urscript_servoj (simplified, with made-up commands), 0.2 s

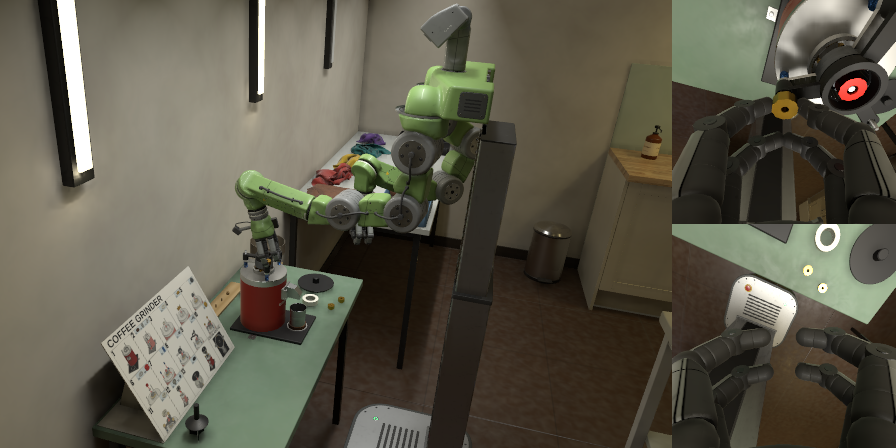R joints -35 -61 73 101 122 146 -138, 259 -71 1019, 0 0 -100, 42 -91 0, 20, tips 19 -18 131, 18 18 130, -18 18 130, -18 -18 130. L joints -7 3 62 33 127 149 -124, 497 112 994, -26 -9 -96, 30 -95 0, 18, tips 18 17 147, 18 -17 146, -18 -6 142, -18 6 142. Torso joints 843. Base. Camera -52 1595 1811, 21 -89 -40, -96 -26 7
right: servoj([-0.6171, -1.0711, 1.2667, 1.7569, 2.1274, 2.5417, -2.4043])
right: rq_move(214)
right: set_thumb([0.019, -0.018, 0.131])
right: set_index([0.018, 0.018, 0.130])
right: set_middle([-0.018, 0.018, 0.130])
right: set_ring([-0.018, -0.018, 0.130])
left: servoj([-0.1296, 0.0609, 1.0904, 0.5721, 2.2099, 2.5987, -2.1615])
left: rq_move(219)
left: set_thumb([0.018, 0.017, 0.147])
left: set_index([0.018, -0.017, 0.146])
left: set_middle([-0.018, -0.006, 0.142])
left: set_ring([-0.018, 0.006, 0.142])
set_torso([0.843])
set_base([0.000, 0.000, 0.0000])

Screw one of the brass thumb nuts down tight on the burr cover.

right: servoj([-0.6185, -1.0719, 1.2664, 1.7584, 2.1273, 2.5420, -2.4031])
left: servoj([-0.1845, 0.0730, 1.1989, 0.3859, 2.1381, 2.5198, -2.5951])
left: rq_move(248)
left: set_thumb([0.018, 0.001, 0.141])
left: set_index([0.018, 0.003, 0.138])
left: set_middle([-0.018, 0.001, 0.139])
left: set_ring([-0.018, -0.001, 0.139])
